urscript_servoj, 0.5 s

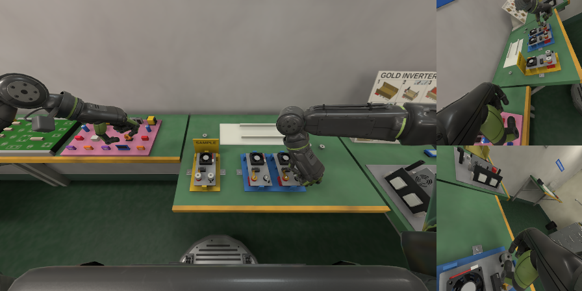R joints 102 47 -115 115 104 -107 -158, 335 -277 48, 0 0 -100, -72 -69 0, 7, tips 17 30 106, 18 60 108, 7 44 74, -10 40 66, -21 39 59. L joints 80 80 -69 111 108 -67 -26, 421 304 148, 0 0 -100, -57 82 0, 15, tips 17 -26 106, 17 -68 108, 6 -44 74, -10 -40 66, -21 -39 60. Torso joints 339. Base. Head 0 50. Camera 98 1 500, 64 0 -77, 0 -100 0
servoj([1.7812, 0.8285, -2.0042, 2.0050, 1.8186, -1.8630, -2.7631]) # right
rq_move(235) # right
set_thumb([0.017, 0.030, 0.106]) # right
set_index([0.018, 0.060, 0.108]) # right
set_middle([0.007, 0.044, 0.074]) # right
set_ring([-0.010, 0.040, 0.066]) # right
set_little([-0.021, 0.039, 0.059]) # right
servoj([1.4027, 1.3875, -1.2106, 1.9296, 1.8833, -1.1765, -0.4508]) # left
rq_move(216) # left
set_thumb([0.017, -0.026, 0.106]) # left
set_index([0.017, -0.068, 0.108]) # left
set_middle([0.006, -0.044, 0.074]) # left
set_ring([-0.010, -0.040, 0.066]) # left
set_little([-0.021, -0.039, 0.060]) # left
set_torso([0.339])
set_base([0.000, 0.000, 0.0000])
set_head([-0.0015, 0.8724])

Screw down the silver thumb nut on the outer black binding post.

servoj([1.7644, 1.0322, -1.9808, 1.8099, 2.1874, -1.5998, -2.0540]) # right
rq_move(255) # right
set_thumb([0.018, 0.035, 0.105]) # right
set_index([0.019, 0.056, 0.105]) # right
set_middle([0.007, 0.044, 0.068]) # right
set_ring([-0.010, 0.041, 0.061]) # right
set_little([-0.020, 0.040, 0.055]) # right
servoj([1.4056, 1.3881, -1.2085, 1.9310, 1.8845, -1.1801, -0.4484]) # left
rq_move(215) # left
set_little([-0.021, -0.039, 0.059]) # left
set_torso([0.338])
set_base([0.000, 0.000, 0.0003])
